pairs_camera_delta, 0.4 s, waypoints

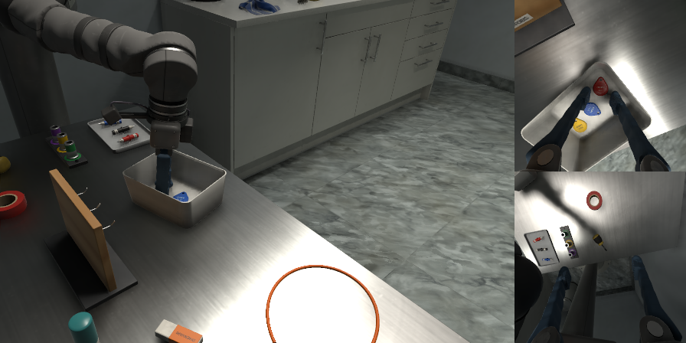R -554 -228 699, -3 83 56, -78 32 -53, 124. L -182 34 767, -18 82 54, -12 -56 82, 40. Camera 483, 4 -83 -56

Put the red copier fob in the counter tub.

R: position x=+0 y=+0 z=+0 | L: position x=+11 y=-64 z=-42 rotation rx=-0.1 ry=+0.0 rz=-0.1
